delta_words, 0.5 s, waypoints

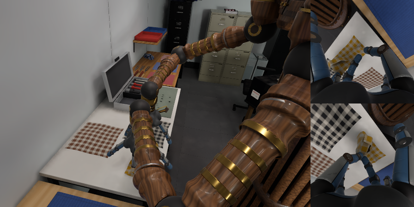R -2 681 748, 0 100 -1, -21 0 -98, 0, tips 0 -9 180, 118 0 176, 0 9 180, -116 0 177. L -36 678 581, 0 100 -1, -21 -1 -98, 15, tips 0 20 178, 141 0 161, 0 -15 178, -140 0 163. Base. Camera 1640, 3 53 85, 100 -6 0

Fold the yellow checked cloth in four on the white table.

R left 29 down 50 away 32 ccw 1t500524484i500500500m500468477r500500500 L left 30 down 43 away 33 tipaway 1 open 17t500506501i505500496m500490501r494500495 B500500500
